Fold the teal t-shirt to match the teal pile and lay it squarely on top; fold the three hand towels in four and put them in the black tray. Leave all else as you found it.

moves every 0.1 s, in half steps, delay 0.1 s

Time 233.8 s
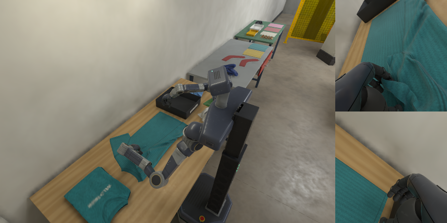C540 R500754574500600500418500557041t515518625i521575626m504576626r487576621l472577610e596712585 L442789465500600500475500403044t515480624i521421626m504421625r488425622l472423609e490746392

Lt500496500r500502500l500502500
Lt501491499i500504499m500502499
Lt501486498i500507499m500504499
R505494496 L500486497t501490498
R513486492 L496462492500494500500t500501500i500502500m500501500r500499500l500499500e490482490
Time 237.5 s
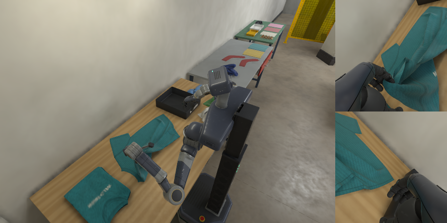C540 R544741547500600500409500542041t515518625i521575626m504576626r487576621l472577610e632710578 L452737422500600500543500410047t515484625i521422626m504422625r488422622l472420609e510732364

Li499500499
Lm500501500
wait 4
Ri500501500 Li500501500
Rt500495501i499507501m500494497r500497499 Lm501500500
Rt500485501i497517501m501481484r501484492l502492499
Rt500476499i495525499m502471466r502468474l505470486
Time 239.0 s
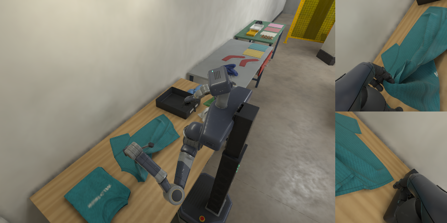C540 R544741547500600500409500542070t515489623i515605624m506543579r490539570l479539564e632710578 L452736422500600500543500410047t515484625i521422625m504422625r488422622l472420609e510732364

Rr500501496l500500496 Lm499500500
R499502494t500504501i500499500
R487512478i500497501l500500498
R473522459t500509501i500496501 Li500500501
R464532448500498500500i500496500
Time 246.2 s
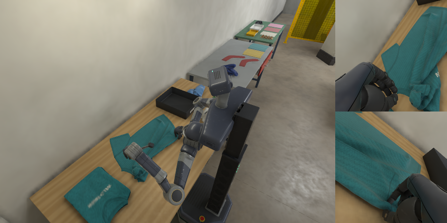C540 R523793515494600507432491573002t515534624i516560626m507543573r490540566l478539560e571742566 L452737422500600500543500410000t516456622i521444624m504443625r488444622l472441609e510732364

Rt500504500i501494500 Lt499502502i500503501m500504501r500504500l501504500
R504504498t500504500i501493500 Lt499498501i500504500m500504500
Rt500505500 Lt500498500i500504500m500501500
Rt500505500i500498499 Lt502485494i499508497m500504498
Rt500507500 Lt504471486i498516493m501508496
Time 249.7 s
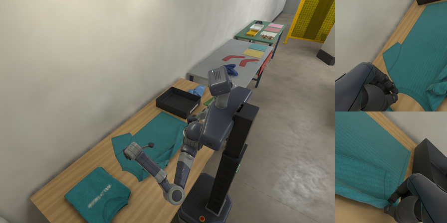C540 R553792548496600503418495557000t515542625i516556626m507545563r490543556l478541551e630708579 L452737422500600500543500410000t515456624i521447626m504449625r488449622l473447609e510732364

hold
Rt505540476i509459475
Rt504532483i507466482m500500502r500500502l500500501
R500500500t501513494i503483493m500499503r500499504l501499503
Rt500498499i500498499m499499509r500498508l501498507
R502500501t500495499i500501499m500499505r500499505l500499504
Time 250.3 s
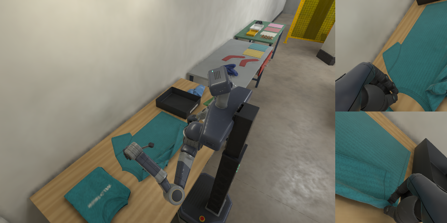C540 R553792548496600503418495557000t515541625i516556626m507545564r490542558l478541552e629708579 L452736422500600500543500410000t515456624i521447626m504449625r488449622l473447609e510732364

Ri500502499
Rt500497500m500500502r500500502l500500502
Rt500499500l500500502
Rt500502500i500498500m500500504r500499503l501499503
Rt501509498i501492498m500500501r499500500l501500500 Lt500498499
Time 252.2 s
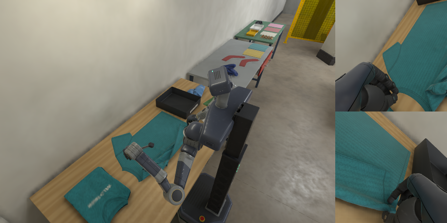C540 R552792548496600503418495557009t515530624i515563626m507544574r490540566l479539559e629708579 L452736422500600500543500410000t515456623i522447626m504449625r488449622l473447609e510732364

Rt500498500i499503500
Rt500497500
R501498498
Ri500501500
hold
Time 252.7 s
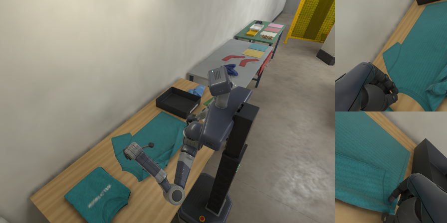C540 R552791549496600503418495557013t515527624i515566626m507544574r490540566l479539559e629707580 L452736422500600500543500410000t515456624i521446626m504449625r488449622l473447609e510732364

Li500503499
Rt500498500i500502500
R503496500498500499500t500497500i500503500
R503490500t500498500
R500482500498498496500t500496500i500504500
R500478500t501498500i500502500
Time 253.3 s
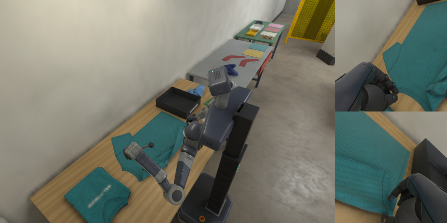C540 R552790549497600502418497557017t515524624i515569626m507544574r490540566l479539559e629706580 L452736422500600500543500410000t515456624i522446626m504449625r488449622l473447609e510732364

R500474500498500496500t501495500i500505500
R500474500498500496500t500496500
R501482498498500499500
hold
hold
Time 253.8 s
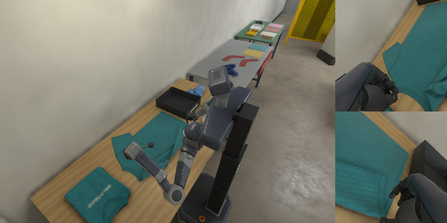C540 R552784548500600500418500557025t515519624i515575626m507544574r490540566l479539559e627698581 L452737422500600500543500410000t515456624i522446626m504449625r488449622l473447609e510732364

hold
R480476503500496500500 L505508514500498500500t500499499i500502500m500500499r500499500
R458450506500490500500e450434513 L508518526500494500500t500502500i500501500m500498500r500498500l500498500e503508502
R448442506500488500500 L507522528500494500500t500512500i500491500m500489500r500489500l498489500
R450446503500490500500e462442501 L506520525500494500500t500523500i500484500m500483501r500479500l499483500
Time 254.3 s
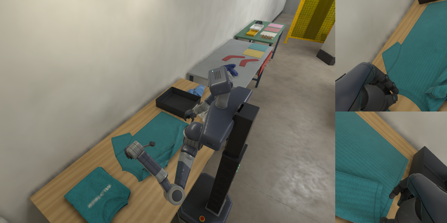C540 R546777550500600500415500553026t515519624i515575626m507544574r490540566l479539559e622691582 L453739426500600500545500411000t515458624i522446626m504447625r488447622l473445609e511733364

R470466500500494500500e494490501 L506512515t500520500i500482499m501487499
R493488500e519524502 L506502505t500512500i499489499m500489500l500490500
Re524536501 L504498501t500498501i499501500m500499500r500502500l501499500
R488482503500496500500e514522501 L506504509499498502500t500504500i500496500m500493500r500496500l501493500
R464460505500492500500 L507514520499496502500t500510500i500490500m500488500r500489500l501490500
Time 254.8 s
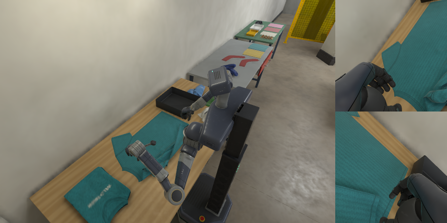C540 R540772550500600500413500549026t515519624i515575626m507544574r490540566l479539559e620689583 L454741428500600500547500412033t515478624i521429625m504430625r488428622l472428610e511735365

R466464502500492500500e483480502 L506514519i500489500l501490500
R486482499e503512502 Ll500493499
Re516538502 L503500500
R497492500e509540502 L505500504500498500500t500504500i500496500m500497500r500497500l500496500
R476472505500494500500e492512504 L506510515500496500500t500510500i500491500m500491500r500491500l500492499
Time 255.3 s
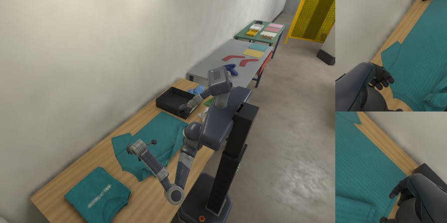C540 R534765550501600500411501545026t515519624i515575626m507544574r490540566l479539559e620691583 L454744432500600500549500413054t515488624i521418626m504418625r488418622l473416609e511737366

R464458505500492500500 L506516522500496500500
R474472501
R493492500500498500500 L503502502l500498500
Ll500499500
hold
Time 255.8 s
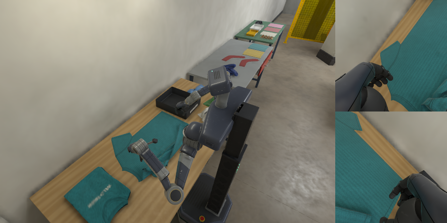C540 R528759551501600500409501542026t515519624i515575626m507544574r490540566l479539559e617691584 L455747435500600499551499414072t514497624i521410626m504410625r488409622l472407608e511738367

hold
R501500498 L500500500
hold
L500500500
hold
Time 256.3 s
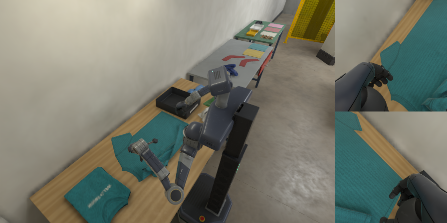C540 R529759551501600500409501542026t515519624i515575626m507544574r490540566l479539559e617691584 L455747435500600499551500414073t514497624i521410626m504410625r488409622l472408608e511738367

hold
hold
B495500500
B484500500
B470499501
R512494494500500503500 B458499501
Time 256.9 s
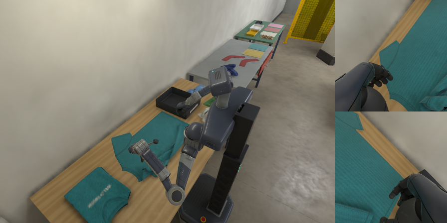C540 R531760549501600499409501542026t515519624i515575626m507544574r490540566l479539559e619691582 L458747433501600499551499414073t514497624i521410626m504410625r488409622l472408608e513739365

B448499501
B442498501
B441498501
R498502503 B444499501
B450499501
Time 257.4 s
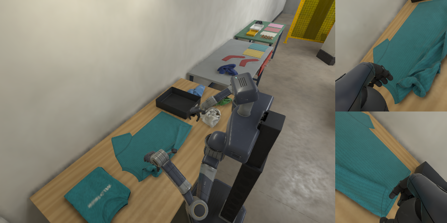C540 R558759532500600500409500541026t515519624i515575626m507544574r490540566l479539559e644691566 L484746415500600500551500414073t514497624i521410626m504410625r488409622l472408608e538739350

B459499501
B470499501
B484499501
hold
hold
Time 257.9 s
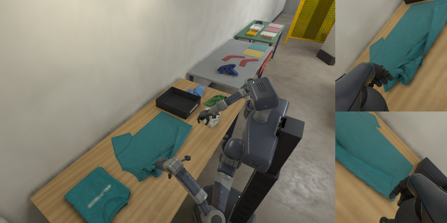C540 R572758522500600500409500541026t515519624i515575626m507544574r490540566l479539559e659691556 L499746405500600500551500414073t514497624i521410626m504410625r488409622l472408608e555738339

hold
hold
hold
hold
hold
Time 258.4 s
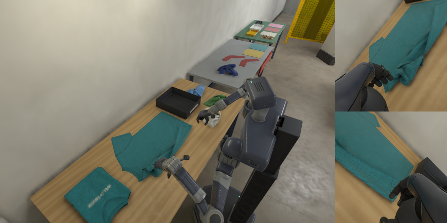C540 R571759523500600500409500541026t515519624i515575626m507544574r490540566l479539559e659691556 L498746406500600499551500414073t514497624i521410626m504410625r488409622l472408608e555738339

hold
hold
hold
Li500499500m500501500
Lt500503500i498495500m500511498r500507499l500501500
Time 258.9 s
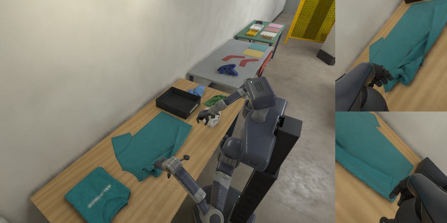C540 R571759523500600500409500541026t515519624i515575626m507544574r490540566l479539559e659691556 L498747406500600499551499414073t514497624i521410626m504410625r488409622l472408608e555738339

Lt500509500i496490500m501534482r500529491l502519503
Lt500512499i495487498m502541463r502547467l506544491
Lt500511499i496491498m502530455r502539453l507551465
Lt501506499r502518459l503529453
Lr501503479l501507467
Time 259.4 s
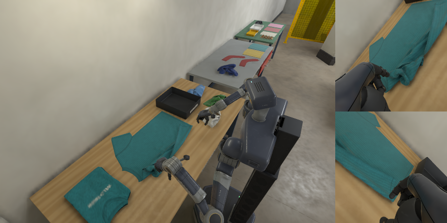C540 R571759523500600500409500541026t515519624i515575626m507544574r490540566l479539559e659691556 L498747406500600499551500414071t514511623i515395624m506455581r490459580l479462585e555738339

Ll499497487
Lm500500499r500500498l500499496
L494514508500496500500t500496501i500504501r500500498l501499496
L477542523500490500500
L466562535500486500500t500492501i500508501
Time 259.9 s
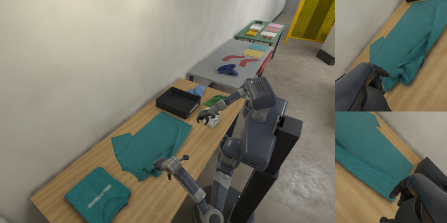C540 R571759523500600500409500541026t515519624i515575626m507544574r490540566l479539559e659691556 L496749407500600499553499415068t515510624i515397625m506456575r490460566l479461560e554739339

L464566538500484500500i500508501
L465566536502482501500t500488500i500513500
L465566536500482503500t500489500i500511500e495526526
L465564536500484503500t500489500i500511500
L465566536500484503500t500488500i500505500
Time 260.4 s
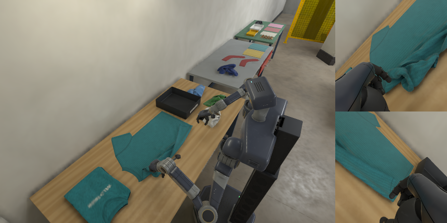C540 R571759523500600500409500541026t515519624i515575626m507544574r490540566l479539559e659691556 L486768418501600500566499425045t515495625i515414625m506456575r490460566l479461559e552747347

L473552529500486503500i500505500
L489522514t500497500i500505500
Lt500498500
L502498497500500500500t500494499i501508499m500500499r500500499
Lt500499500i500501500r500499500
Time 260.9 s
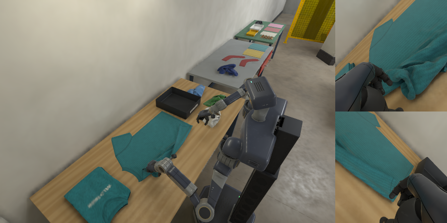C540 R571759523500600500409500541026t515519624i515575626m507544574r490540566l479539559e659691556 L482776423500600500571500430031t515485625i515422625m506456575r490460566l479461559e551751352

hold
L499504504500498500500t500499500i500501500r500500501
L496510509502494501500t500493499i500507499m500500499r500500499l500500499
L492516511502490501500t500499500i500502500m500500501r500501500l500501500
L489522512500486503500t501488498i501511498m500500499r500500499l500500499
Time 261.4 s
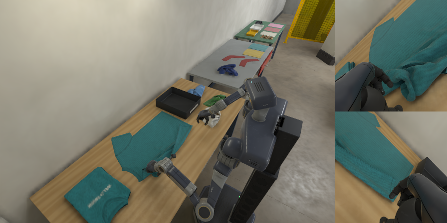C540 R571759523500600500409500541026t515519624i515575626m507544574r490540566l479539559e659691556 L480778424500600501574500432022t515480624i515428625m506456573r490460565l479461559e551752353

L490524513500484503500t500498500i500501500m500500501r500500501l500500501
L494526511502484501500t499497501i499502501
L497528508502488501500t500498500i500502500m500500501r499500500l500500501
L499530504500492500500t501485496i502516496m500500497r500500497l500500498e510510507
L502530501t500496499i500504499m500499500r500500499l500500499e509508504
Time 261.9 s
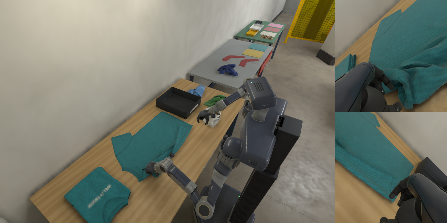C540 R571759523500600500409500541026t515519624i515575626m507544574r490540566l479539559e659691556 L478786427499600501582502442013t516473624i516433625m506457574r490460566l479461560e553756358

L503530500t500491498i500508498m500500498r500499498l500500498e512510504
L503528500t499508502i498491502m500500502r500500502l500500501e512510504
L503524500t499508502i499492502e511508506
L503516500e508506503
L503508500e503502502
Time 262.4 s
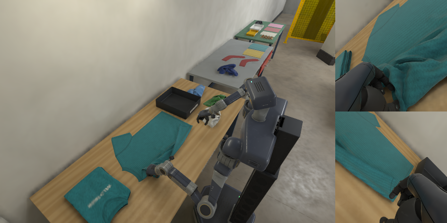C540 R571759523500600500409500541026t515519624i515575626m507544574r490540566l479539559e659691556 L478793427499600501582502443011t515471623i515434625m506456574r490460566l478461559e555759359

L503508500500500500500t500505501e502502501
hold
Lt500506502i499497501
Lt501501501i500501500
L502508497t501493499i501508498m500500498r500500498l501500499
Lt502487497i502514496m500500497r500500497l501500497
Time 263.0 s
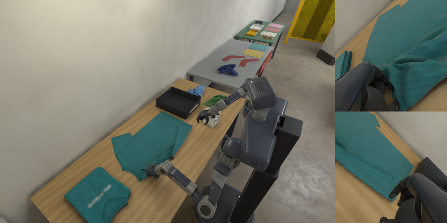C540 R571759523500600500409500541026t515519624i515575626m507544574r490540566l479539559e659691556 L478793428498600501582502443011t515471624i515433625m506456574r490460566l478461559e555759359

Lt501490498i501509498m500500497r500500497
Lt501491497i501508498m500500497r500500497l501500497
L504504498t500496499i500504499m500500497r500500497
Lt501495499i501505499m500500497r500500497l500499498
L505502496t500496499i500504499m500500497r500500497l500500498
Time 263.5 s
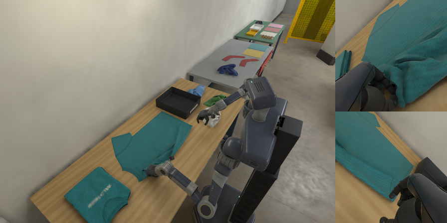C540 R571759523500600500409500541026t515519624i515575626m507544574r490540566l479539559e659691556 L478794427498600501582502443000t516461621i517445622m506456569r490460562l479461555e556759359

Lt501492498i501508498m500500497l500500498
L504504498t501493498i501507498m500500497r500499498l500499498
L505504496t502484493i503516493
L508504496t504471485i506528484m500499498
Lt504470484i506529483r499499499l500499499
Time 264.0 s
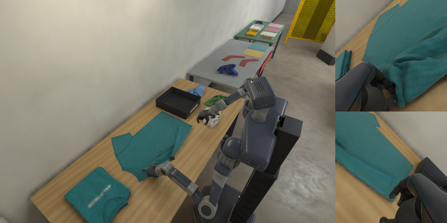C540 R571759523500600500409500541026t515519624i515575626m507544574r490540566l479539559e659691556 L479793427498600501582502443000t516460622i517445623m507456565r490459558l479459552e557759359

Lm500499498
L502504497t504470483i506530483r500499499
Lt504469483r500499499
Li506531482
Lr500499499
Lt504468482
Li506532481
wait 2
L509494494498500499500
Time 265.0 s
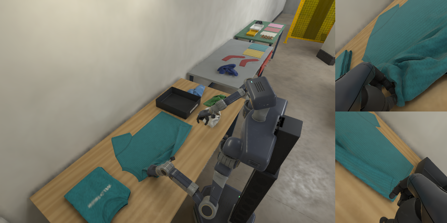C540 R571759523500600500409500541026t515519624i515575626m507544574r490540566l479539559e659691556 L479793427498600502582502443000t516459622i517446624m507455563r490457556l478458551e557759359

L516482489497500498500
L521474486t504467482
L528472483
L538474483
L545476484i507532480
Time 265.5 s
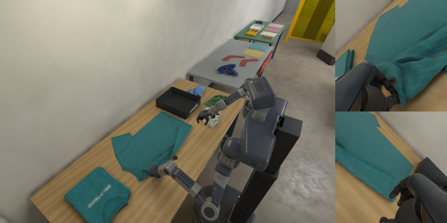C540 R571759523500600500409500541026t515519624i515575626m507544574r490540566l479539559e659691556 L485788423499600500582501443000t516459622i517446624m507455563r490457556l478458551e560759357

L545476487500500497500
L543474490e518498489
L532470497
L523466503
L518464509
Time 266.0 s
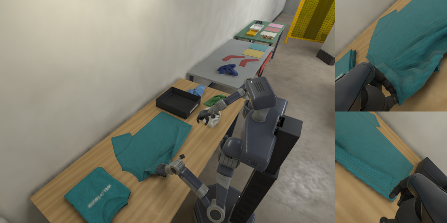C540 R571759523500600500409500541026t515519624i515575626m507544574r490540566l479539559e659691556 L495781421500600500582500443000t516459622i516446624m507455563r490457556l478458551e567760355

L514462511
L514460511
L514458511
L512462511
L508468509
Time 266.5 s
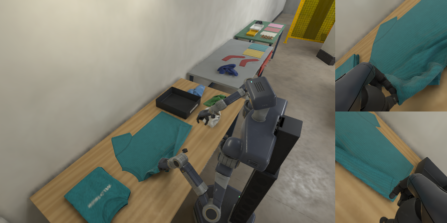C540 R571759523500600500409500541026t515519624i515575626m507544574r490540566l479539559e659691556 L499770424500600500582500443000t516459622i516446624m507455563r490457556l478458551e561758354

L506480505
hold
hold
hold
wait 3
L504500498
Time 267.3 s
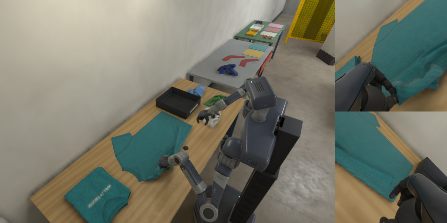C540 R571759523500600500409500541026t515519624i515575626m507544574r490540566l479539559e659691556 L500767425500600500582500443000t516459622i516446624m507455563r490457556l478458551e557756354

L515500494500500503500
L528502486502500504500e542512494
L536506482504500505500e561516496
L538506483505500506500e572526512
L526502489502502507500e572558567
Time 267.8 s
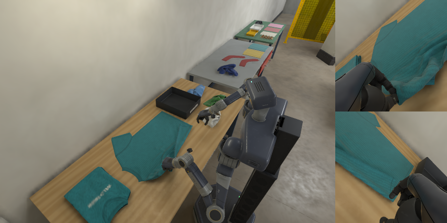C540 R571759523500600500409500541026t515519624i515575626m507544574r490540566l479539559e659691556 L506768423497600502582504443000t516459622i516446624m507455563r490457556l478458551e566759354

L516502492501502506500e570576636
L518506493502500501500e567566666
L518504493e550540653
L516504492502500501500
L521508488
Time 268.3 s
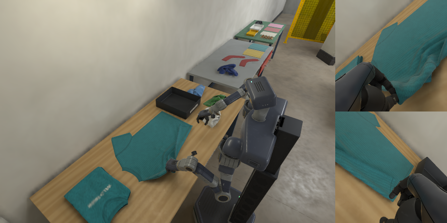C540 R571759523500600500409500541026t515519624i515575626m507544574r490540566l479539559e659691556 L510768421494600504582508443000t516459622i516446624m507455563r490457556l478458551e584774387

L528512483502500504500e544482644
L536516482502500504500e551468631
L540520480502500504500e552462597
L540524477504500505500e550464570
L537528478504502505500e545468549
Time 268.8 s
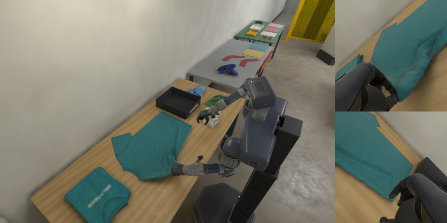C540 R571759523500600499409500541026t515519624i515575626m507544574r490540566l479539559e659691556 L519773416490599507582513444000t516459622i516446624m507455563r490457556l478458551e598768422

L533526480502502504500e539470535
L527524481502500504500e535474524
L523524483e532482514
L517516488502500501500e521490506
Le509498502
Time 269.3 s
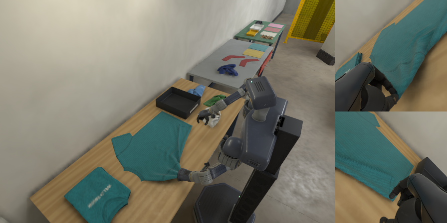C540 R571759523500600499409500541026t515519624i515575626m507544574r490540566l479539559e659691556 L526780412486599510581517444000t516459622i516446624m507455563r490457556l478458551e609760432

hold
hold
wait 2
L501500496
hold
L500500497
